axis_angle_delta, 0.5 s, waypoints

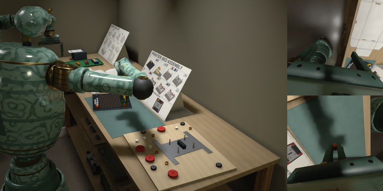R 397 -306 81, 0 0 -100, -80 60 0, 15. L 463 286 239, 0 0 -100, 78 -62 0, 110. Base. Camera -659 -1074 720, 78 48 -41, 53 -85 1

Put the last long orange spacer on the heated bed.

right position: 8.0 17.8 0.1; rotation: 0.71 -0.02 0.71 0.7; gripper: 0.0
left position: 0.0 0.0 0.0; rotation: -0.93 0.37 0.05 0.1
base: 0.0 0.0 0.0
